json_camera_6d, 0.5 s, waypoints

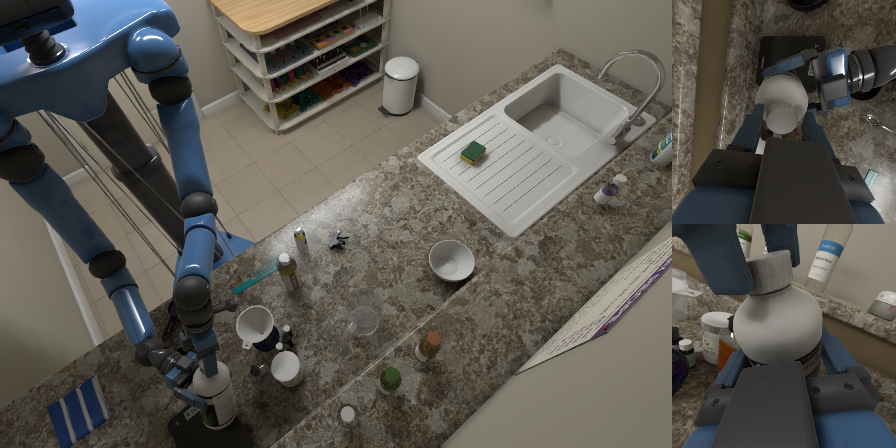R -316 431 980, 90 33 -27, -40 44 -80, 89. L -322 346 936, -2 87 49, -58 -41 70, 56. Base. Camera 1215, -4 -52 -86
{"right": {"position": [-0.316, 0.431, 0.980], "rotation": [0.145, -0.834, -0.533, -0.401, 0.443, -0.802], "gripper": 0.089}, "left": {"position": [-0.322, 0.346, 0.936], "rotation": [-0.816, 0.270, -0.512, -0.578, -0.415, 0.703], "gripper": 0.056}, "base": [0.000, 0.000, 0.000]}

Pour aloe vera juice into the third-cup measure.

{"right": {"position": [-0.317, 0.430, 0.979], "rotation": [0.155, -0.834, -0.529, -0.407, 0.434, -0.803], "gripper": 0.083}, "left": {"position": [-0.323, 0.345, 0.936], "rotation": [0.078, 0.492, -0.867, -0.997, 0.023, -0.076], "gripper": 0.056}, "base": [0.000, 0.000, 0.000]}
